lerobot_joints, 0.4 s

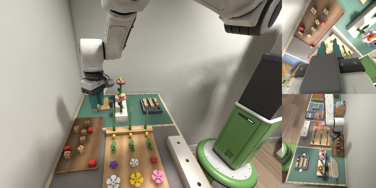R joints -17 103 127 113 92 51 136, 780 -183 179, -1 -1 -100, -75 -66 1, 26. Torso joints 570. Base. Camera 798 305 508, -35 -79 -49, -93 36 8
{"j1.pos": -17.2, "j2.pos": 102.5, "j3.pos": 126.7, "j4.pos": 113.0, "j5.pos": 91.8, "j6.pos": 51.0, "j7.pos": 136.2, "grip.pos": 28, "t1.pos": 570.1, "forward.pos": 0.0, "left.pos": 0.0, "turn_left.pos": 0.0}

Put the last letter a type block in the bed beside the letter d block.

{"j1.pos": -19.6, "j2.pos": 92.9, "j3.pos": 129.0, "j4.pos": 95.6, "j5.pos": 90.8, "j6.pos": 50.8, "j7.pos": 155.2, "grip.pos": 28, "t1.pos": 569.9, "forward.pos": 0.0, "left.pos": 0.0, "turn_left.pos": 0.0}
